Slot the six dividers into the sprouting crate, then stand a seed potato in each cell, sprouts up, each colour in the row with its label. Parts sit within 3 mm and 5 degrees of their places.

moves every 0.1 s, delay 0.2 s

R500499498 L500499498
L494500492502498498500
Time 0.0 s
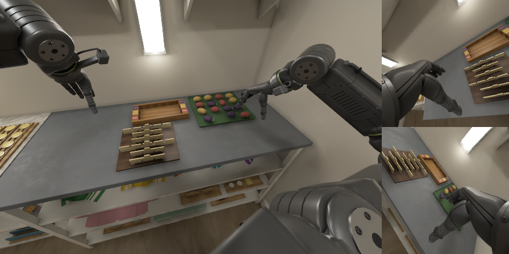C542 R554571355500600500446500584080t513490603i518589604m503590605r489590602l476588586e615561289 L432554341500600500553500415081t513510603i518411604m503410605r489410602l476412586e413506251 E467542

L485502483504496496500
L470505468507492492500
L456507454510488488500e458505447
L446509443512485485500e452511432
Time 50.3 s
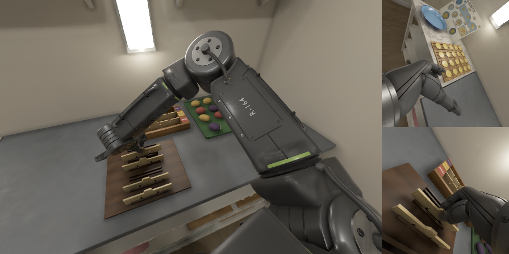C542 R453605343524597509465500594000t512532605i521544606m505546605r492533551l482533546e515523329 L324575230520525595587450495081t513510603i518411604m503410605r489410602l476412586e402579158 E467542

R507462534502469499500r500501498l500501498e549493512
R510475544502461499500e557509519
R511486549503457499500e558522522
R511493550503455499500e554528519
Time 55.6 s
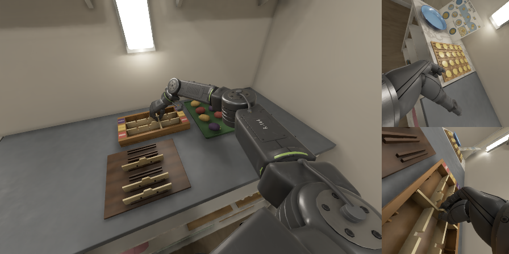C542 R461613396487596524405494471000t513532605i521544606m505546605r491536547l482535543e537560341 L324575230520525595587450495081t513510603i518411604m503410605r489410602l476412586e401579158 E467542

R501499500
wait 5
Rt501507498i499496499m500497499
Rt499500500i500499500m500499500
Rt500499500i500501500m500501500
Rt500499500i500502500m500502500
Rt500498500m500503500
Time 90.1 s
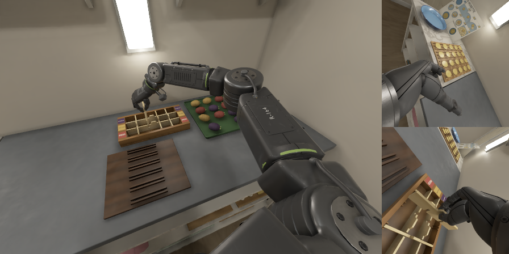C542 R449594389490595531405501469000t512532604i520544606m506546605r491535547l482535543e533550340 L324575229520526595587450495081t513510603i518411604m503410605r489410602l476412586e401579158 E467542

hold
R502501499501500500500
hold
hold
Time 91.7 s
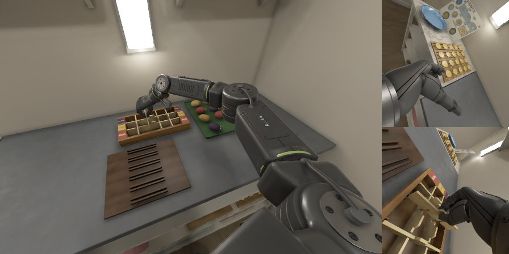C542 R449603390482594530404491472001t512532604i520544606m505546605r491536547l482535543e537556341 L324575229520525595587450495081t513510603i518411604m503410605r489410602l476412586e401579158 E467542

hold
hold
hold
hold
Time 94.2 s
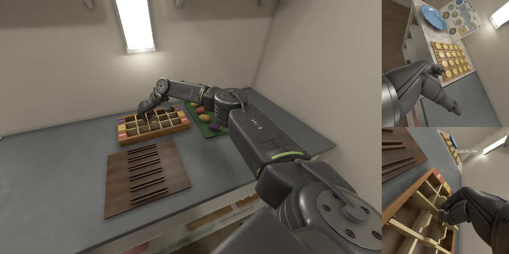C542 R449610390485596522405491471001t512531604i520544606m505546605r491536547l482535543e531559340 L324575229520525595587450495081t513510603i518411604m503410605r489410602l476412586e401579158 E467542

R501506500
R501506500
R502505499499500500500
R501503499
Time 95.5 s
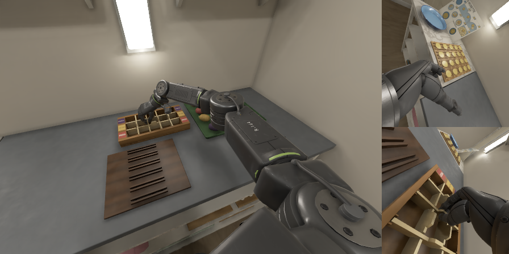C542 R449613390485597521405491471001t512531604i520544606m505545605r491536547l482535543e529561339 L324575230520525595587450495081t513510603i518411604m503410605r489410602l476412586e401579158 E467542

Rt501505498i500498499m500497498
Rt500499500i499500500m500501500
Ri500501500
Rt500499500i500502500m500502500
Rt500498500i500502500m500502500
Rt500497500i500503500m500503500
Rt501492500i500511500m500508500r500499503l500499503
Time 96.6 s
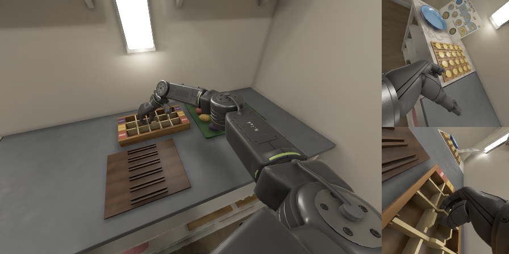C542 R449613390485597520405491471019t512523604i520555606m505555605r491535550l482534546e529561339 L324575229520525595587450495081t513510603i518411604m503410605r489410602l476412586e401579158 E467542

Rr500500504
R501498499r500500502l500500501
R502497499l500500501
R502490499
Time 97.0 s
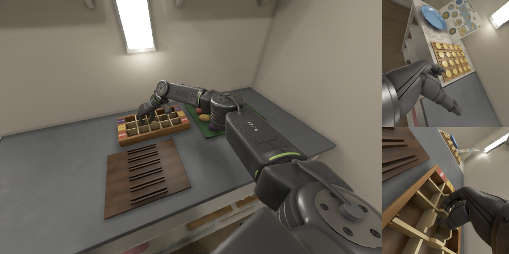C542 R449613390485597520405491471022t512522604i520557606m505556605r491534555l482533549e529561339 L324575229520525595587450495081t513510603i518411604m503410605r489410602l476412586e401579158 E467542

R502480500
R501465499
R501452499
R502449499
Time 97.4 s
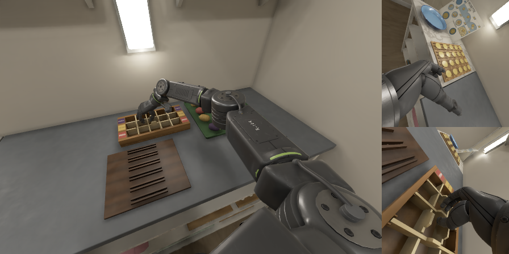C542 R449607390485597520405491471022t512522604i520557606m505556605r491534555l482533550e530558340 L324575229520525595587450495081t513510603i518411604m503410605r489410602l476412586e401579158 E467542

R502454499i500499499
R502468499
R502482500
hold
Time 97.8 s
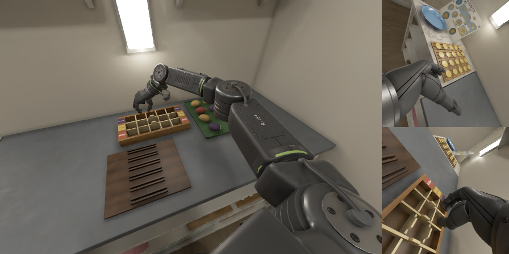C542 R449593390485597521405491471021t512522604i520556605m505556605r491534555l482533550e531551340 L324575229520525595587450495081t513510603i518411604m503410605r489410602l476412586e401579158 E467542

hold
hold
hold
hold
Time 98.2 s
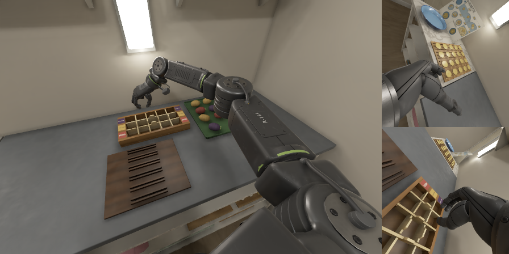C542 R449590390485597520405491471021t512522604i520556605m505556605r491534555l482533550e531551340 L324575229520525595587450495081t513510603i518411604m503410605r489410602l476412586e401579158 E467542

hold
R502500499
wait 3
R501497499e498495499 L502497500
R501492499e499489500 L502491500e499492500
R501484499e499482500 L502483500e499484500
R502476499e499477500 L501475499e499476501
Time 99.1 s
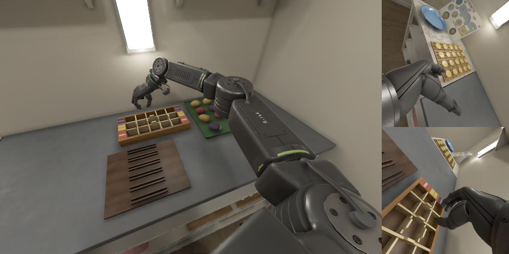C542 R449590390485597520405491471021t512522604i520556605m505556605r491534555l482533550e531550340 L324575230520525595587450495081t513510603i518411604m503410605r489410602l476412586e401579158 E467542

R502468500e498473500 L501468499e498471501
R502467500e498471500 L501467499e498469501
R501468500e498471500 L502468500e499469500
R501470499e499471500 L502470500e499470500
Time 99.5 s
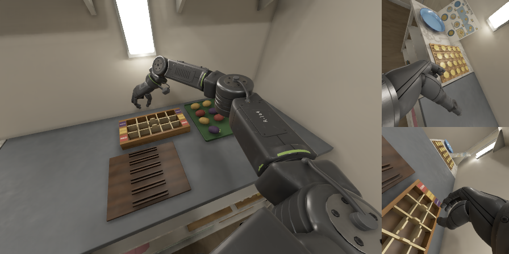C542 R449589390485597521405491471021t512522604i520556605m505556605r491534555l482533550e531548340 L324574229520525595587450495081t513510603i518411604m503410605r489410602l476412586e401577158 E467542

R502470499e499472500 L502470500e499471500
R502473499e499474500 L502472499e499473500
R502475500e499476500 L502474499e499474501
R501474500e498474500 L502473500e499473501
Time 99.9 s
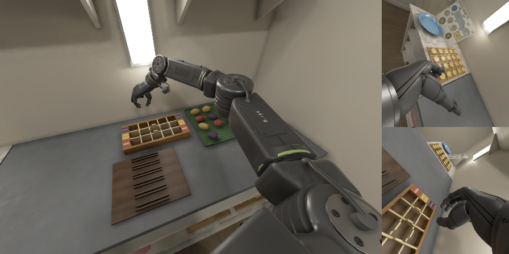C542 R449588390485597521405491471021t512522604i520556605m505556605r491534555l482533550e531549340 L324573229520525595587450495081t513510603i518411604m503410605r489410602l476412586e401578158 E467542

R501474499e498473500 L501473500e500472501
R502478499e499475500 L501477500e501474500
R502485499e499483500 L502485499e501482500
hold
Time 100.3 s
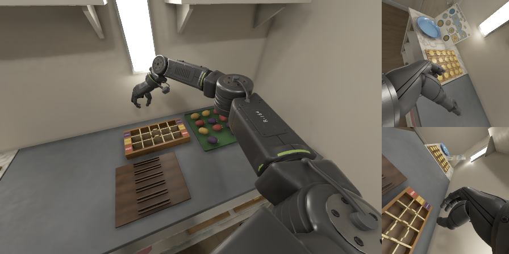C542 R449589390485597521405491471021t512522604i520556605m505556605r491534555l482533550e531549340 L324574229520525595587450495081t513510603i518411604m503410605r489410602l476412586e401579158 E467542

hold
L501498500
hold
hold
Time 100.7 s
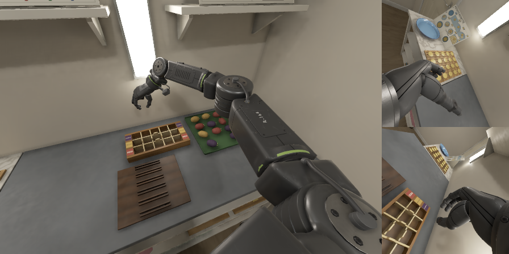C542 R449591390485597520405491471021t512522604i520556605m505556605r491534555l482533550e531550340 L324576229520525595587450495081t513510603i518411604m503410605r489410602l476412586e402580158 E467542

hold
B500500501
B498497506
B494492516
R503499499 B490487528
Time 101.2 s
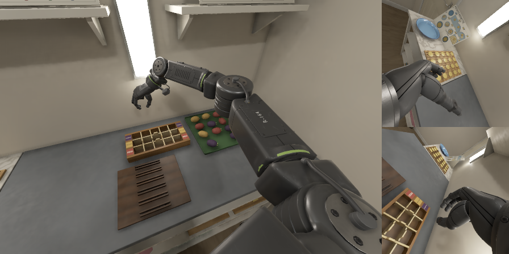C542 R449590390485597520405491471021t512522604i520556605m505556605r491534555l482533550e531550340 L324575229520525595587450495081t513510603i518411604m503410605r489410602l476412586e402579158 E467542

B486482538
B483477547
B481473556
B479470564
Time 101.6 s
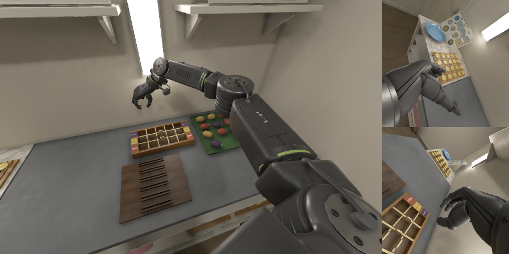C542 R450590390485597520405491471021t512522604i520556605m505556605r491534555l482533550e532550340 L325575229520525595587450495081t513510603i518411604m503410605r489410602l476412586e406580156 E467542

B477467570
B475464574
B474462577
B473462579
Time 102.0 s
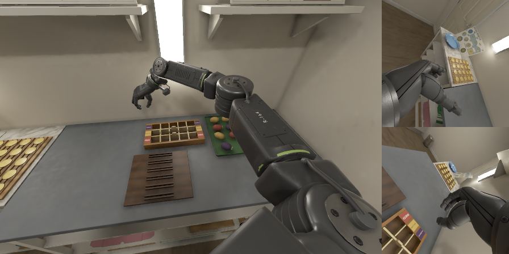C542 R449591390485597520405492471021t512522604i520556605m505556605r491534555l482533550e532550340 L324576229520525595586450495081t513510603i518411604m503410605r489410602l476412586e402579158 E467542

B474462579
B474462577
B475464574
B477467570
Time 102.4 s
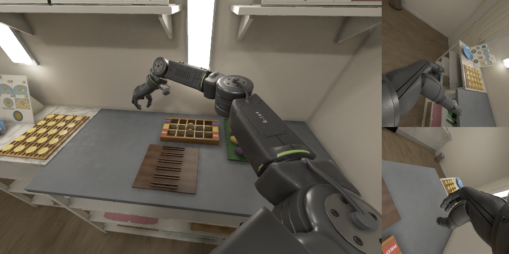C542 R449590390485597521405491471021t512522604i520556605m505556605r491534555l482533550e531550340 L324575230520525595587450495081t513510603i518411604m503410605r489410602l476412586e402579159 E467542

B479470563
B481473556
B484478547
B487482537
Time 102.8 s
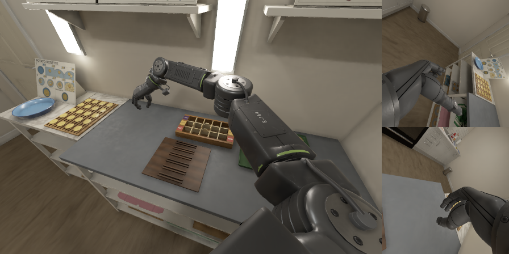C542 R449590390485597520405491471021t512522604i520556605m505556605r491534555l482533550e530550340 L324575230520525595587450495081t513510603i518411604m503410605r489410602l476412586e404579156 E467542

B490487527
B494493516
hold
hold
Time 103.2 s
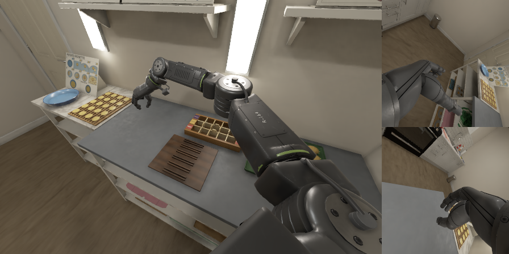C542 R448590390485597520405491471021t512522604i520556605m505556605r491534555l482533550e530550340 L324575230520525595587450495081t513510603i518411604m503410605r489410602l476412586e401579158 E467542

hold
hold
hold
hold
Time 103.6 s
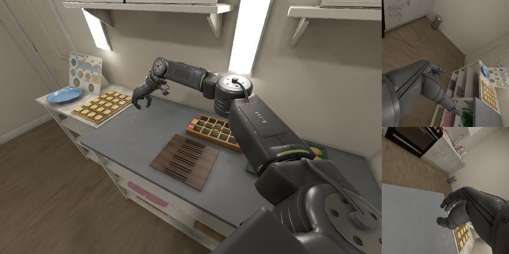C542 R449591390485597520405492471021t512522604i520556605m505556605r491534555l482533550e531550340 L324576229520525595586450495081t513510603i518411604m503410605r489410602l476412586e402579158 E467542

hold
hold
hold
Rt500499501i500503501m500499500
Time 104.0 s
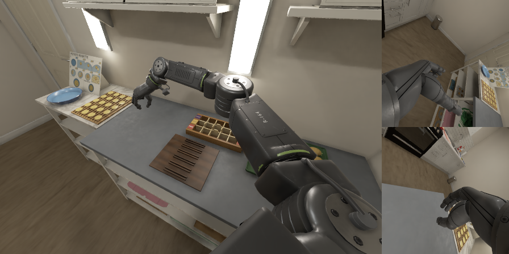C542 R449590390485597520405491471021t512522604i520556605m505556605r491534555l482533550e531550340 L324575229520525595587450495081t513510603i518411604m503410605r489410602l476412586e401579158 E467542

Rt500490502i499513503m499490493
Rt500479501i496524501m499482478
Rt500472499i496527498m500482468
Rt500477497i495520496m501491468
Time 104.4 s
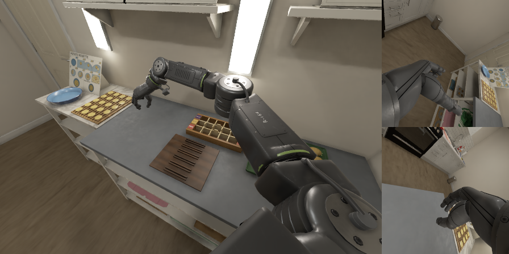C542 R449590390485597520405491471028t512517606i519565607m504550600r491534555l482533550e531550340 L324575229520525595587450495081t513510603i518411604m503410605r489410602l476412586e402579158 E467542

Ri496510497m501500481
Rm501500491
Rm500500497
hold
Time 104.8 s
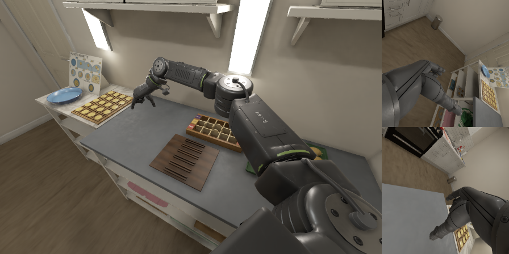C542 R449590390485597520405491471060t512490603i513589604m505537564r491534555l482533550e531550340 L324575229520525595587450495081t513510603i518411604m503410605r489410602l476412586e402579158 E467542

Rm500500499
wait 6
E490501
E466505
E438509
E422512
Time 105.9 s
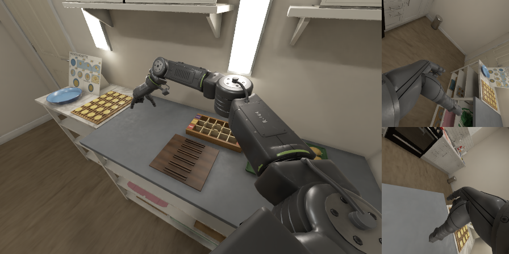C542 R442590388484597520406491467060t512490603i513589604m505537562r491534555l482533550e526550341 L324575222516525595587450499081t513510603i518411604m503410605r489410602l476412586e405579154 E465542

E428511
E452507
hold
hold
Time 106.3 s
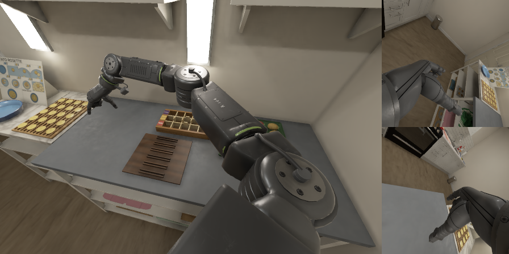C545 R399590364479597514420491441060t512490603i513589604m505537562r491534555l482533550e493549344 L335574171487525596583450524081t513510603i518411604m503410605r489410602l476412586e432579130 E448545

hold
hold
hold
hold
hold
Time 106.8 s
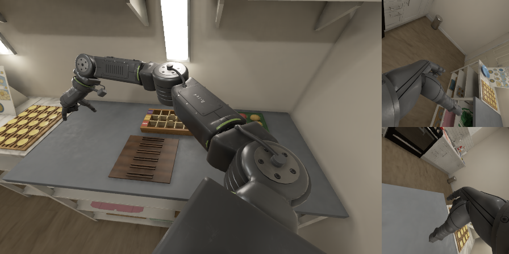C545 R395590361479597514422491438060t512490603i513589604m505537562r491534555l482533550e490549344 L337574166484525595582450527081t513510603i518411604m503410605r489410602l476412586e435578128 E446545

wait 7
R516500502498504501500t501507502i500492502
R531502504496509502500t501513502i500486502
R554504507493515504500t500515501i499485501
R572506508490520505500t500511500i500494500
R584507509488524506500t500502500i500496500e599500521
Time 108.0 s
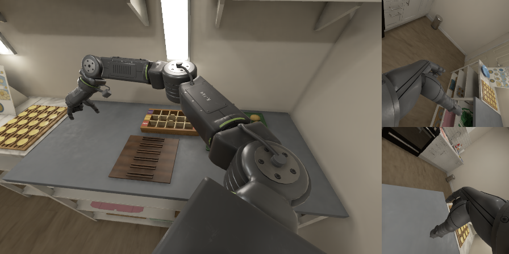C545 R406591363478597512415487449039t513503605i512574605m505537562r491534555l482533550e502549350 L338574166484525595582450527081t513510603i518411604m503410605r489410602l476412586e436579128 E446545

R589507508487525506500t500499500i500499500e603499509
R590508508487526506500t500505500i500494500m500500499
R590509507486526506500t500500499i500499500m500499500
R589509508486526506500t500499500m500500501
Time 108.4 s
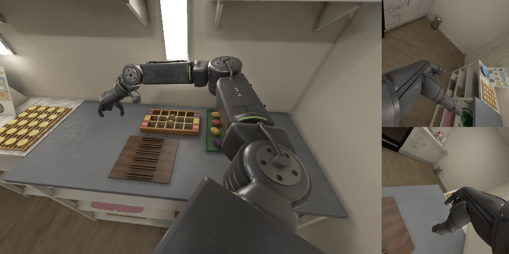C545 R431593365474596507406476474036t513505605i513572605m505537562r491534555l482533550e536549354 L337574166484525595582450527081t513510603i518411604m503410605r489410602l476412586e435578127 E446545

R590510508486525506500t499500500m500500501
R590510508487525506500t500501500
R590511508487526506500t500502500
R589512509487526506500
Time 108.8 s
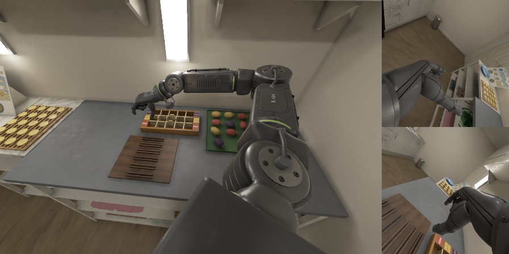C545 R464596368466594501407466511035t513506605i513572605m505536563r491534555l482533550e567554345 L337574166484525595582450527081t513510603i518411604m503410605r489410602l476412586e435578128 E446545

R589513509487526506500e563516438
R589514509487526505500
R589515508487526505500
R589517508487526506500
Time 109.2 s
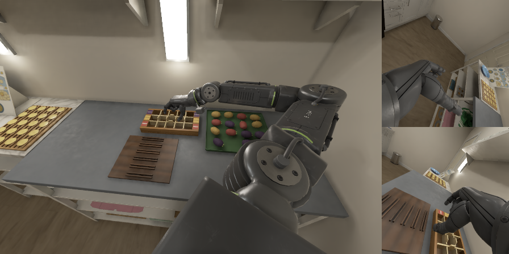C545 R493601371459591499418464544034t513507605i513572605m505536563r491534555l482533550e590559325 L337574166484525595582450527081t513510603i518411604m503410605r489410602l476412586e434578128 E446545

R589517509487526506500
R589519509487526506500
R588519509487526506500
R588521509488526505500
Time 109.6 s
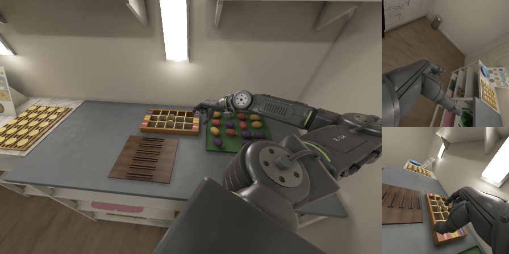C545 R519606374453588499435466568034t513507605i513572605m505536563r491534555l482533550e601564302 L337574166484525595582450527081t513510603i518411604m503410605r489410602l476412586e434578128 E446545

R588521509488526505500
R588522508488526505500
R588523508487526506500
R588524508487526506500
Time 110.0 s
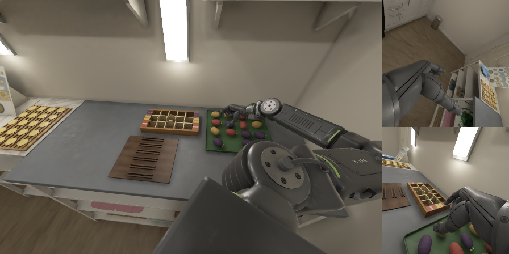C545 R548612376447585502461474588034t513507605i513572605m505536563r491534555l482533550e603569287 L337574166484525595582450527081t513510603i518411604m503410605r489410602l476412586e434578128 E446545

R587524509488526506500e500503491
R587523509488526505500
R587523508488526505500
R584526508488525505500
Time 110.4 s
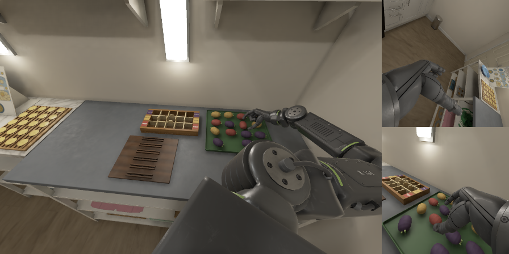C545 R577620379442581506491485598034t513507605i513572605m505536563r491534555l482533550e603571283 L337574166484525595582450527081t513510603i518411604m503410605r489410602l476412586e434578128 E446545

R577529508489523504500
R555534507492518503500
R531535505495511501500
R512527503
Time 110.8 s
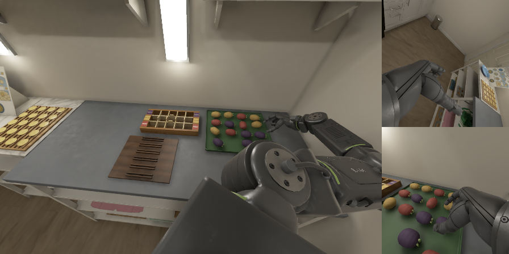C545 R602630382439578512517498599034t513507605i513572605m505536563r491534555l482533550e601575288 L337574166484525595582450527081t513510603i518411604m503410605r489410602l476412586e434578128 E446545

hold
hold
hold
hold
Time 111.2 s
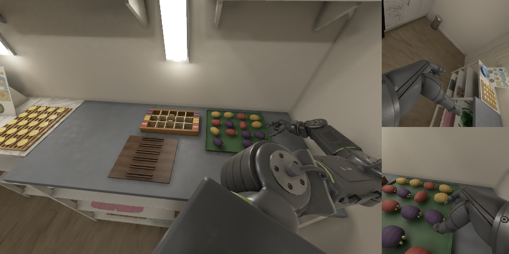C545 R605636382439578513521500598034t513507605i513572605m505536563r491534555l482533550e600579290 L337574166484525595582450527081t513510603i518411604m503410605r489410602l476412586e434578128 E446545

R500500500
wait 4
R498500500
hold
hold
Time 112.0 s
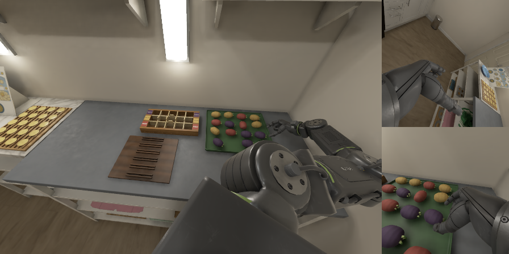C545 R605636382440579513521500598034t513507605i513572605m505536563r491534555l482533550e600579290 L337574166484525595582450527081t513510603i518411604m503410605r489410602l476412586e434578128 E446545

hold
hold
R500500501 L505502513499502501500
L511505528498505503500
L518509548496509504500e506508500
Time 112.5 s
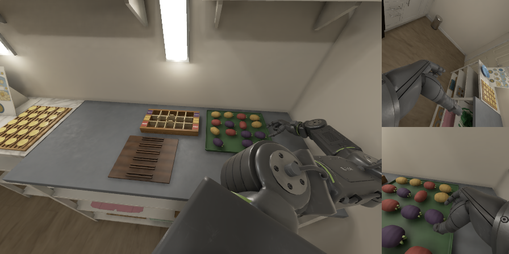C545 R605636382440579513521500598034t513507605i513572605m505536563r491534555l482533550e600579290 L337574167485526595583451527081t513510603i518411604m503410605r489410602l476412586e434579128 E446545

L524512562495513506500e505508501
L528513573495515507500e502506501
L530514577494516507500e498501501
L531514579494516507500e493487498
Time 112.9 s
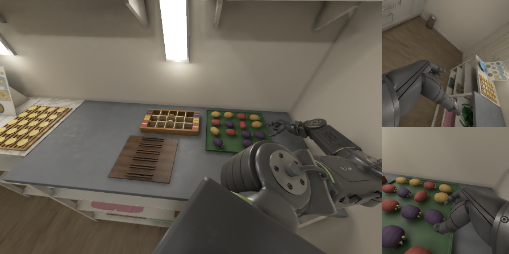C545 R605636382440579513521500598034t513507605i513572605m505536563r491534555l482533550e600578290 L343577182493529595588456520081t513510603i518411604m503410605r489410602l476412586e436581128 E446545

L532514580494517507500e486468495
L532515580494517508500e477453497
L532516580494517507500e467443503
L532516581494516507500e458446514
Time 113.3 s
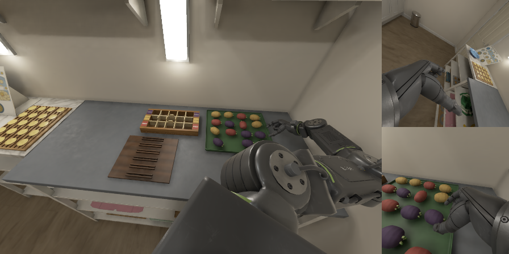C545 R605636382440579513521500598034t513507605i513572605m505536563r491534555l482533550e600578290 L354582209507536593594465506081t513510603i518411604m503410605r489410602l476412586e432572127 E446545

L533516583494517507500
L533515583494517507500
L533515582494517507500
L533515582495516507500e446476555
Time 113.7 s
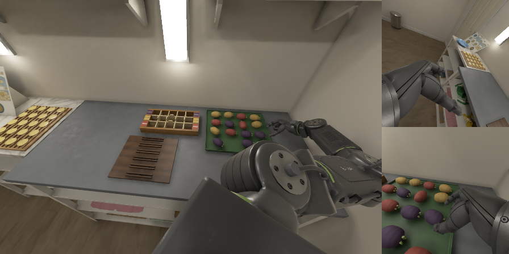C545 R605636382440579513521500598034t513507605i513572605m505536563r491534555l482533550e600578290 L365588236521544587596474491081t513510603i518411604m503410605r489410602l476412586e417556134 E446545

L533515582495516508500
L533514582495516508500
L533514582494516508500
L532514582494516507500
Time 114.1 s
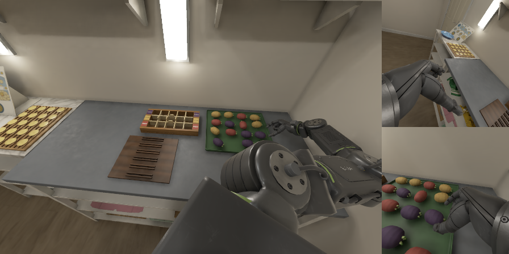C545 R605636382440579513521500598034t513507605i513572605m505536563r491534555l482533550e600578290 L377593263532553579595481474081t513510603i518411604m503410605r489410602l476412586e400549154 E446545

L532514582494516507500e473496585
L533514581494516508500e482494590
L533513581495516508500e491492592
L533513581495515508500
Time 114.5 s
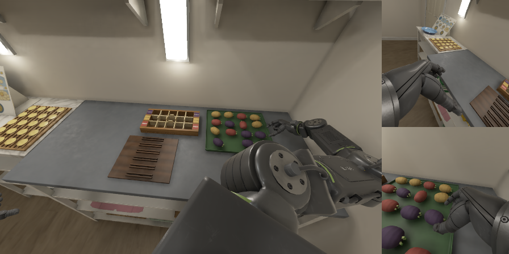C545 R605636382440579513521500598034t513507605i513572605m505536563r491534555l482533550e600579290 L388599290542561567589486457081t513510603i518411604m503410605r489410602l476412586e390548182 E446545

L533513581494515508500
L534513581494515508500e522487597
L533513581494515509500e534486596
L532512580495515509500e540502590
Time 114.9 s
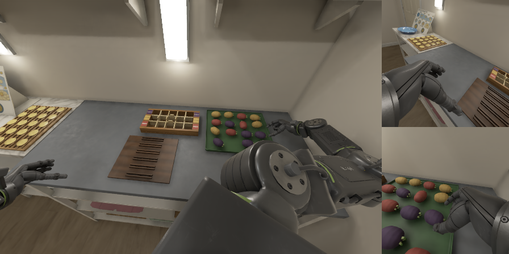C545 R605636382440579513521500598034t513507605i513572605m505536563r491534555l482533550e600578289 L400604316548569554581489442081t513510603i518411604m503410605r489410602l476412586e392544213 E446545

L530510578496514509500e540528575
R500499498 L527508566496512507500e536543559
L521507551497509505500e534542545
L513505530499506503500e524529527
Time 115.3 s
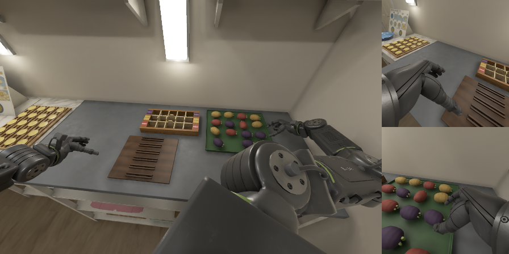C545 R605637382440579513521500598034t513507605i513572605m505536563r491534555l482533550e600578288 L411609345549578539569493428081t513510603i518411604m503410605r489410602l476412586e404549239 E446545

Le514513516
hold
hold
hold
